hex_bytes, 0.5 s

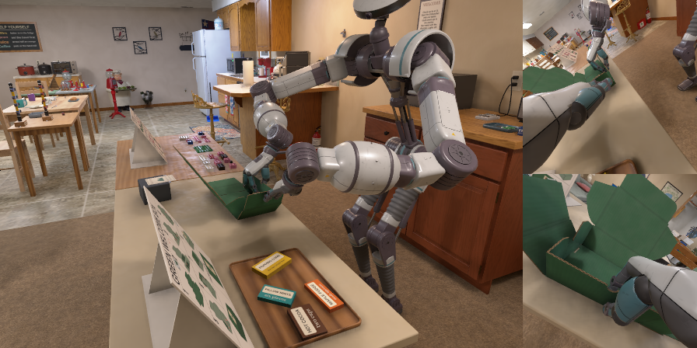R -32 564 1304, -1 100 -1, -92 -1 -39, 0, tips 22 43 152, 34 59 153, 6 62 153. L 73 503 948, 0 100 -1, 40 -1 -92, 35, tips 72 -128 92, 38 -177 119, 6 -189 127. Base. Camera 586, -1 35 94, 100 2 0

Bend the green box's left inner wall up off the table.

800800800800800800FFF8008008008008008008008008008074D0694800800800B528008008008008008008037FB7F6800800800
